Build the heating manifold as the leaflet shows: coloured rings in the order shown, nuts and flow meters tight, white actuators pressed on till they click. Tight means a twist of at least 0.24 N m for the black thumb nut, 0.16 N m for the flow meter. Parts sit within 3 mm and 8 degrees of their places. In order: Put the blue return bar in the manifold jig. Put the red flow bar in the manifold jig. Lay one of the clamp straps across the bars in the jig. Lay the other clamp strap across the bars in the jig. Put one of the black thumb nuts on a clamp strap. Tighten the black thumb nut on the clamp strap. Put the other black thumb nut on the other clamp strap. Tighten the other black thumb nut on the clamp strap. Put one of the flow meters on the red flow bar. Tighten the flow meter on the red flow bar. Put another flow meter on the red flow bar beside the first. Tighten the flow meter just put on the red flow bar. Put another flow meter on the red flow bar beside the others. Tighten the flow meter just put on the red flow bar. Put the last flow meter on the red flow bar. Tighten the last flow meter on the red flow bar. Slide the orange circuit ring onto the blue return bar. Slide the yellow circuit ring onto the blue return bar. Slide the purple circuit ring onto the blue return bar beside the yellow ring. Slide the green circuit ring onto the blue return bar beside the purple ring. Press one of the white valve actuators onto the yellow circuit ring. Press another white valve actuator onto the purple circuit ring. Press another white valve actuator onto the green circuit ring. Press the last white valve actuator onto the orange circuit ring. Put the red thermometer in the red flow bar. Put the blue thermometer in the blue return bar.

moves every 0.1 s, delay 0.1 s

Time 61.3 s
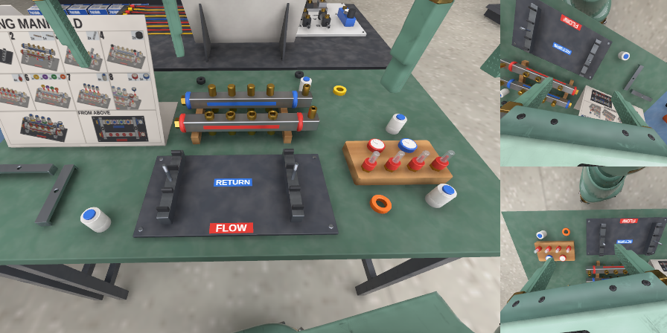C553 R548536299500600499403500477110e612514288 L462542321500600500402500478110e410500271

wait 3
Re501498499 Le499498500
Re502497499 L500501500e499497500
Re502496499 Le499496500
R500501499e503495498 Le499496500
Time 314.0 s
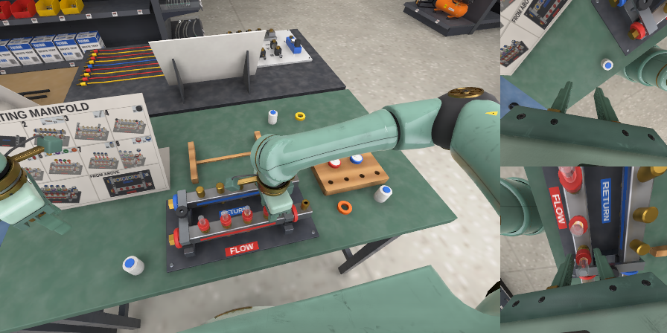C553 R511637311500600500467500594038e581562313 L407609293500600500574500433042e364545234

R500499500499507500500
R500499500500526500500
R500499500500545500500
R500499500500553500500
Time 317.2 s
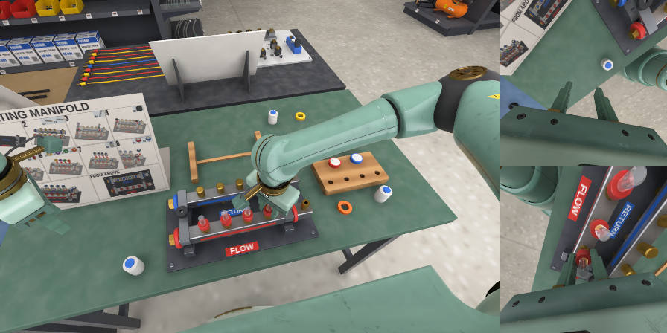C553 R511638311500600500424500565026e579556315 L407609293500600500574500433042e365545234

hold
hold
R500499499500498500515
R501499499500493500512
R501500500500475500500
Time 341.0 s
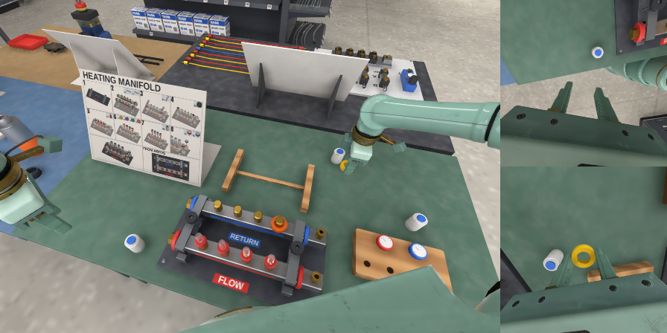C553 R572645351501600501471501404041e610557297 L407609293500600500574500433042e364545234

R450488481
R452489481
R452488481499500500500
R452488481
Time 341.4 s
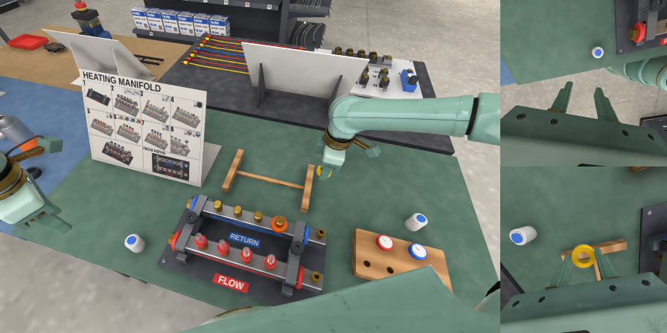C553 R551640343501600501471501404041e605556303 L407609293500600500574500433042e364545234

R451488481
R451489482
R452489482
R452488482
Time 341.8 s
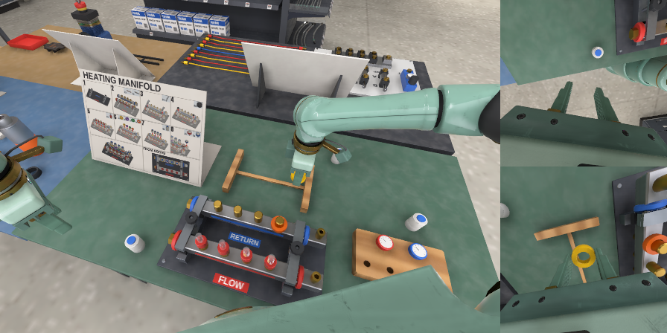C553 R530635336501600500471501404041e594555310 L407609293500600500574500433042e365545234

R452488481
R452488482
R451488482
R452488482
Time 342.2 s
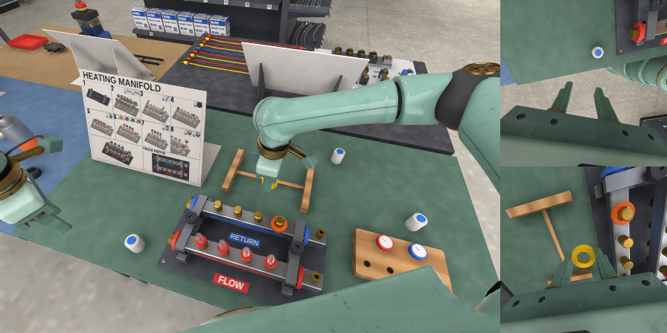C553 R509630328501600500471500404041e578554316 L407609293500600500574500433042e364545234

R452488481
R452491482
R454496483
R468507488
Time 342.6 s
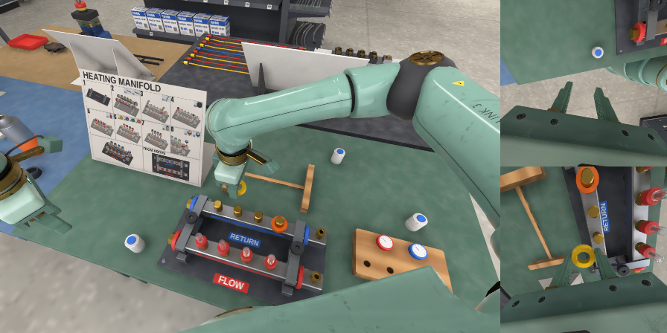C553 R488625320501600500471500404041e559552319 L407609293500600500574500433042e364545234

R484516494
R494515497
R498508499
hold
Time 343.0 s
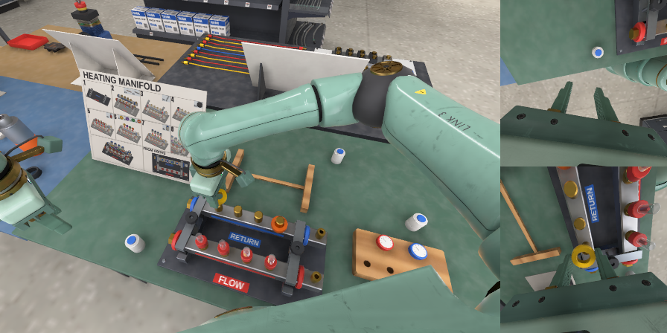C553 R478630316500600500471500404041e549555318 L407609293500600500574500433042e365545234

hold
hold
hold
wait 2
R499507498
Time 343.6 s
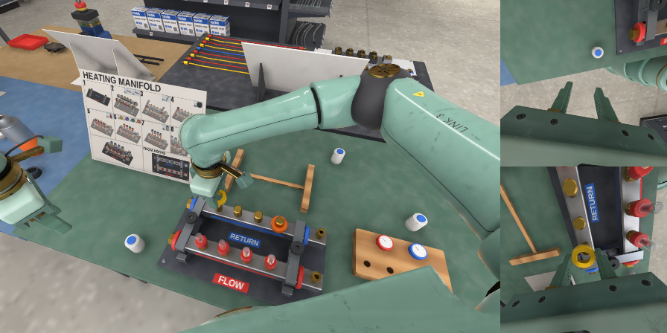C553 R478631316500600500471500404041e549556318 L407609293500600500574500433042e364545234

R498515496
R498517497
R499513498
R500512500
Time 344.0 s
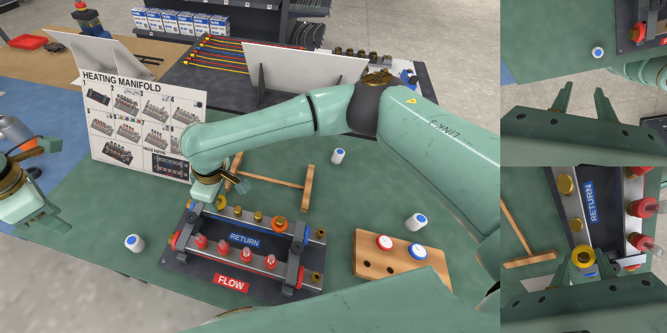C553 R478636315500600500471500404041e548559317 L407609293500600500574500433042e365545234

R501512500
R501512500
R501511500
R501507500
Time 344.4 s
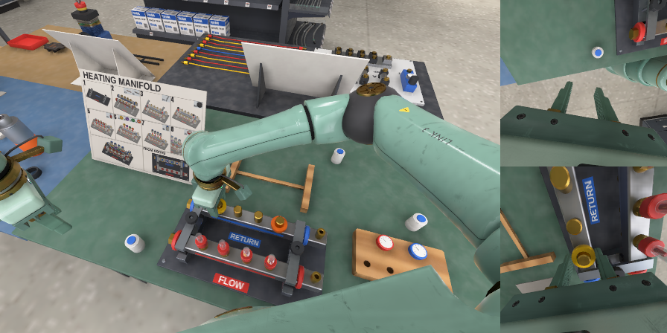C553 R478641315500600500471500404041e547563316 L407609293500600500574500433042e365545234

hold
hold
R501501500500500500515
R501501500500500500512
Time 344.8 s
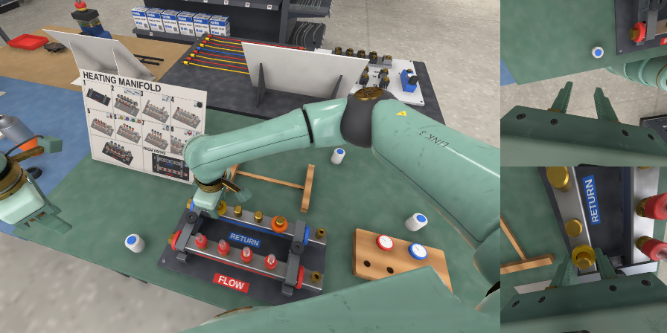C553 R478643315500600500471500404041e547564316 L407609293500600500574500433042e365545234

hold
hold
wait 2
R500489500
R502479501
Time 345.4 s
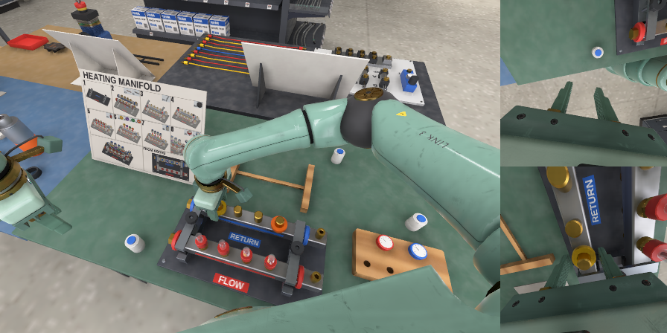C553 R478643315500600500471500404053e547564315 L407609293500600500574500433042e365545234

R511471508
R522469516
R533476524
R539485528
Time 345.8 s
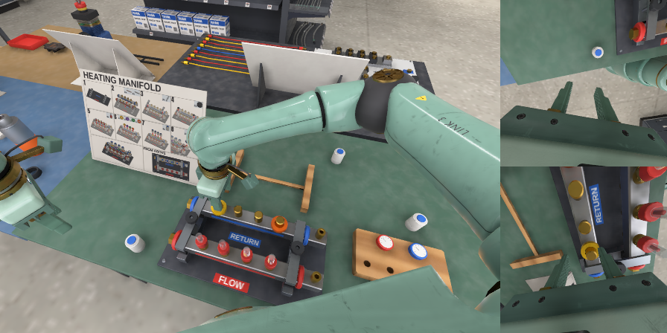C553 R482632319500600500471500404053e553557318 L407609293500600500574500433042e365545234

R535490526
R527492520
R515495511
hold
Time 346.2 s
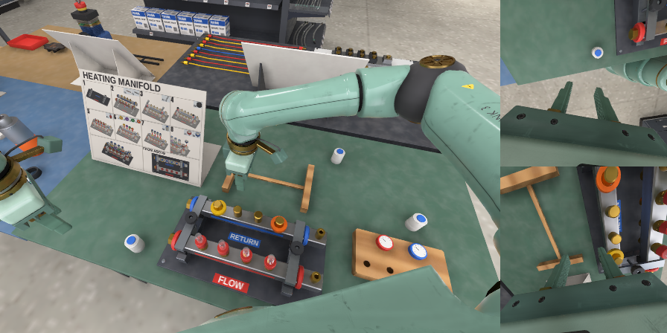C553 R496627330500600500471500404053e567553318 L407609293500600500574500433042e364545234

hold
hold
B502500504
B506502516
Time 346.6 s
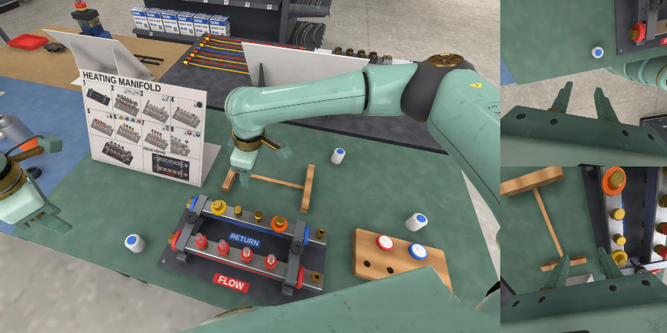C553 R498627331500600500471500404053e568553318 L407609293500600500574500433042e365545234

B512505531
B517508545
B521509554
R499500500 B522509558
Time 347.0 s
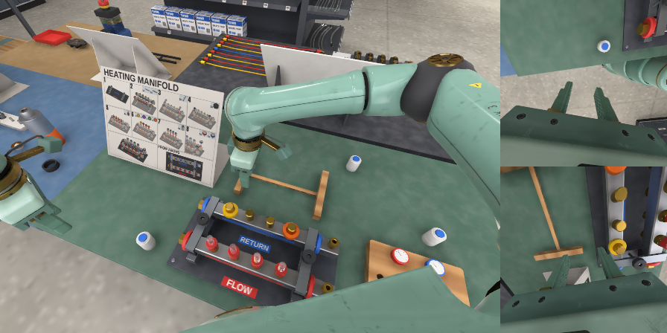C553 R498627331500600500471500404053e567553318 L407609293500600500574500433042e364545234

B521509556
B517508546
B512505533
B506502516
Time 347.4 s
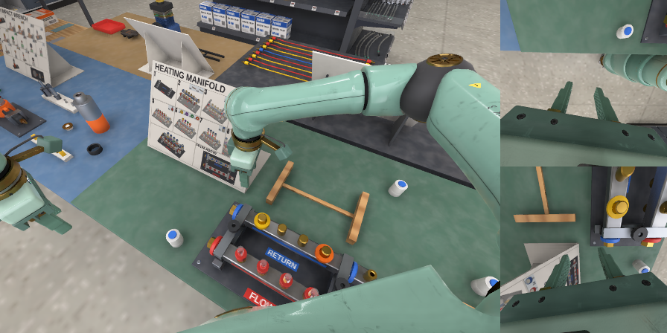C553 R498627331500600500471500404053e568553318 L407609293500600500574500433042e365545234

hold
hold
hold
hold
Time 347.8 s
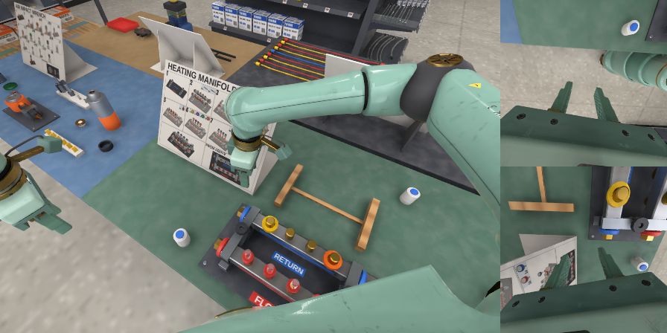C553 R498627331500600500471500404053e567553318 L407609293500600500574500433042e364545234

hold
hold
R501482499500497500500
R500464500500493500500
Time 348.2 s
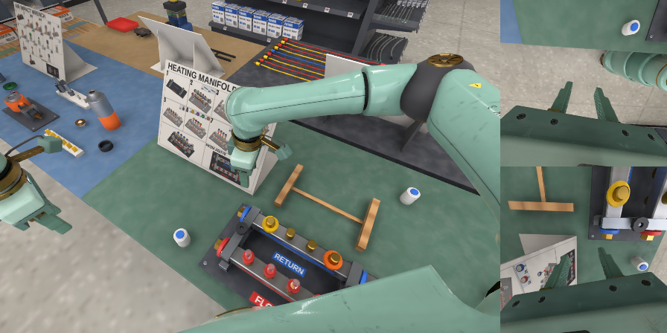C553 R498627331500600500471500404053e568553318 L407609293500600500574500433042e365545234

R501452503500490500500
R504450508500490500500
R509452518500490500500
R513458528500489500500
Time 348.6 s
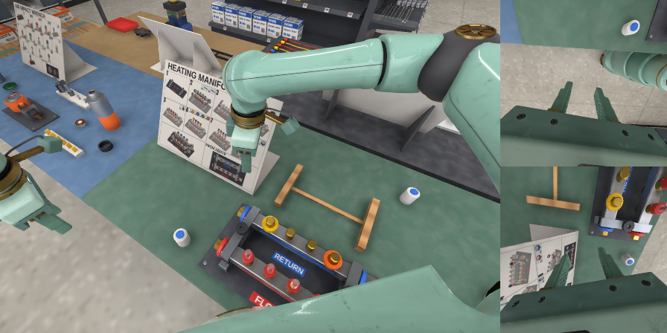C553 R499609333500600500483500401053e570542319 L407609293500600500574500433042e365545234

R517467538500489500500
R519476544500489500500
R521482547500489499500
R521485548500489499500
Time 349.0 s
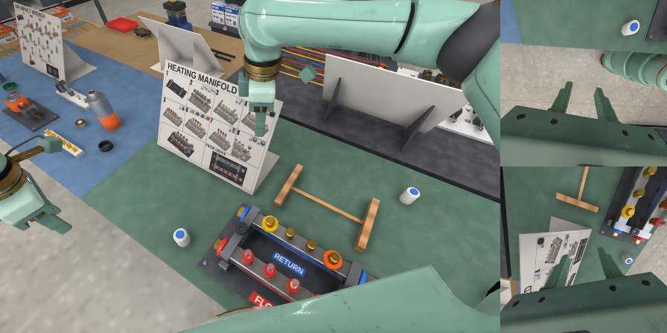C553 R505594348499600500500500400053e573536318 L407609293500600500574500433042e365545234

R521485548501490500500
R520485547501490500500
R517487540501491500500
R513491530501494500500
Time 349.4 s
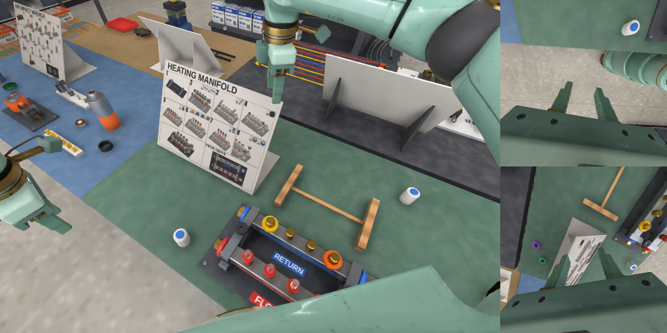C553 R514588368500600499516499401053e568536319 L407609293500600500574500433042e364545234

R508495517502497499500
R503497507
R501499502
hold
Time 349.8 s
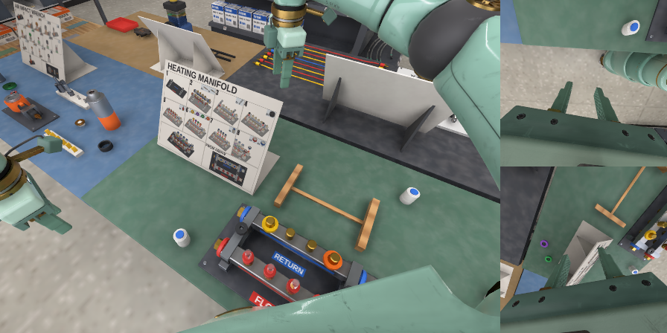C553 R518586376500600499522499402053e563536319 L407609293500600500574500433042e365545234

hold
hold
hold
L507500494
L513500490
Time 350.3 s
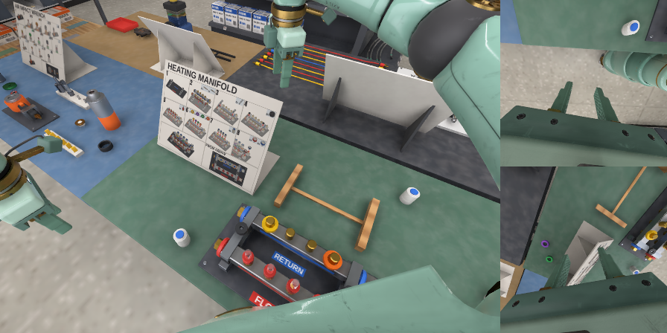C553 R518586377500600500521500402053e563536319 L407609293500600500574500433042e364545234

L514499489
L512499490
L507499494
L503500497
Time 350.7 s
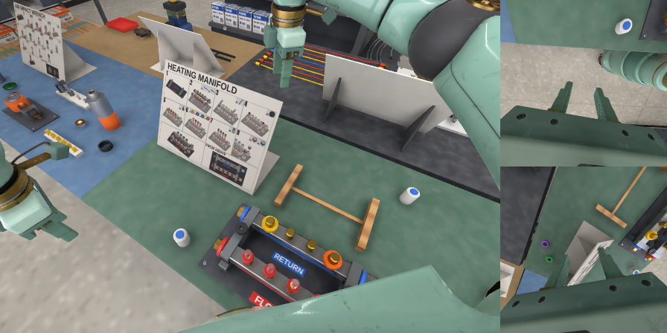C553 R518586377500600500521500402053e563536319 L412609289500600500574500433042e364545234

hold
hold
hold
B500501497
B500503491
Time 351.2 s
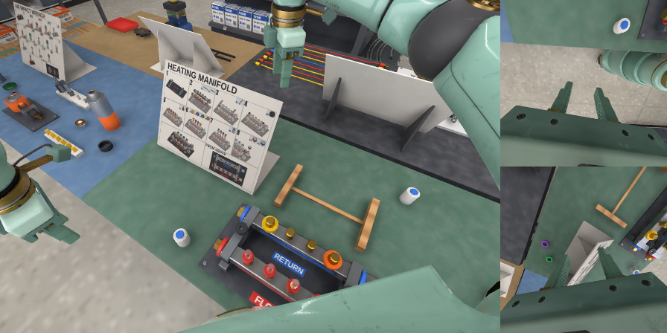C553 R518586377500600500521500402053e563536319 L413609288500600500574500433042e364545234

B500506484
B500508477
B501509471
B501512464
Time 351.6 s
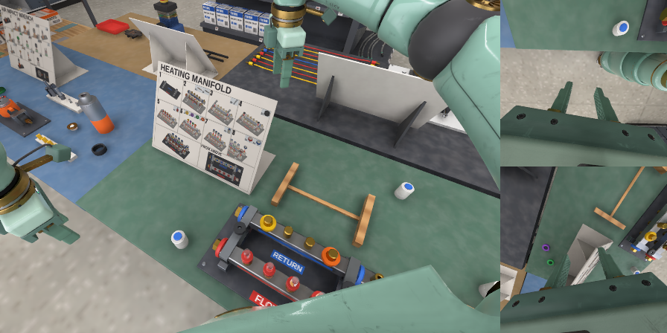C553 R518586377500600500521500402053e563536319 L413609288500600500574500433042e365545234

B501514458
B501516452
B501518446
B501519441
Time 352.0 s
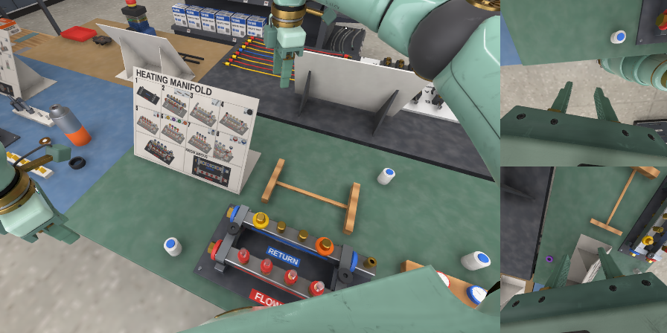C553 R518586377500600500521500402053e563536319 L413609288500600500574500433042e364545234

B501521436
B502523432
B502524428
B502525424
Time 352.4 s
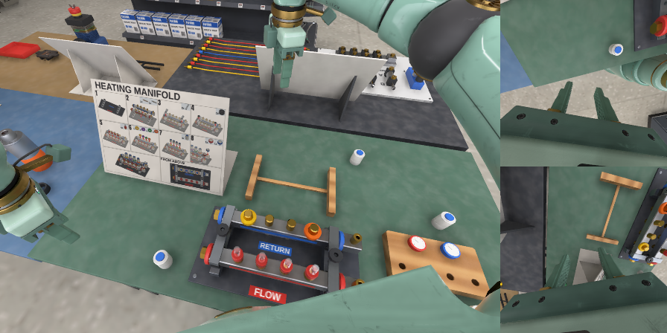C553 R518586377500600500521500402053e563536319 L413609288500600500574500433042e364545234

B502526420
B503527418
B503528416
B502528416
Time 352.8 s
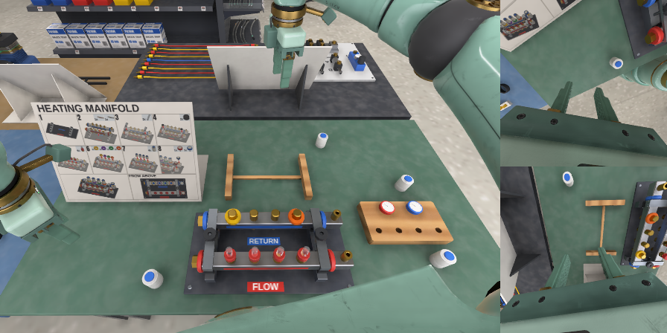C553 R518586377500600500521500402053e563536319 L413609288500600500574500433042e364545234

B502528414
B503528415
B503528414
B503528416
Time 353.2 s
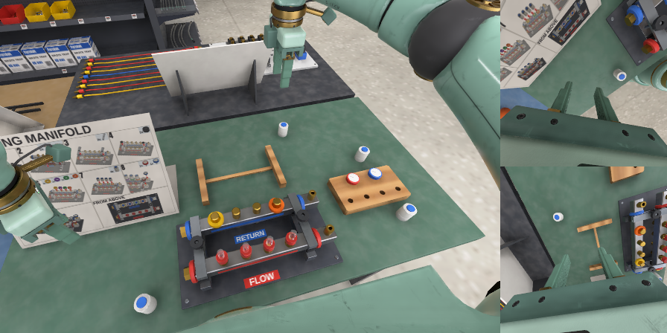C553 R518586377500600500521500402053e563536320 L413609288500600500574500433042e364545235

B503528416
B502527418
B502526421
B502525424
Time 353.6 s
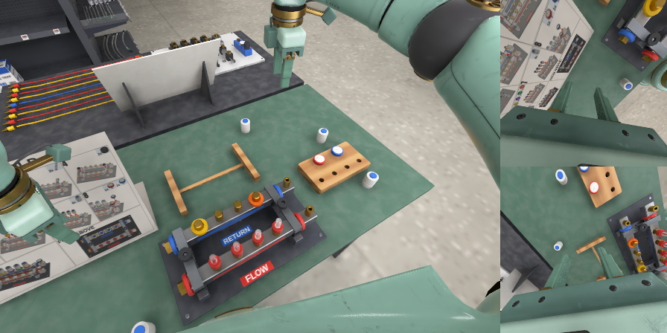C553 R518586377500600500521500402053e564536319 L413609288500600500574500433042e365545234

B502523428
B502523430
B502522435
B501520440
